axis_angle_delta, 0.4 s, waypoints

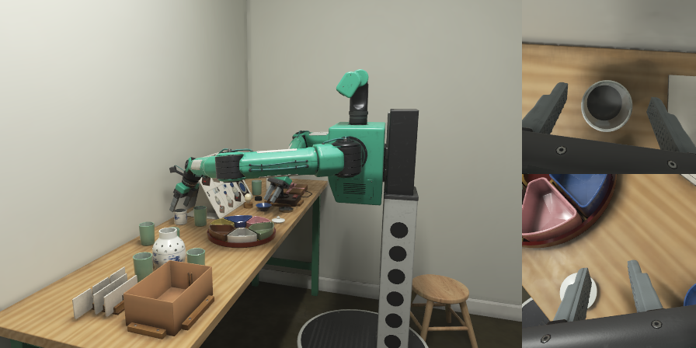R 437 -34 96, 37 48 -80, 80 -60 0, 40. L 804 141 81, 46 -7 -88, -15 -99 0, 86. Base. Camera -59 1612 559, 30 -93 -20, -95 -31 -1

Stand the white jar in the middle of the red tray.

right position: 0.0 0.0 0.0; rotation: -0.97 0.23 0.06 0.1
left position: 0.0 0.0 -2.4; rotation: -0.36 -0.76 -0.54 0.1
base: 0.0 0.0 0.0
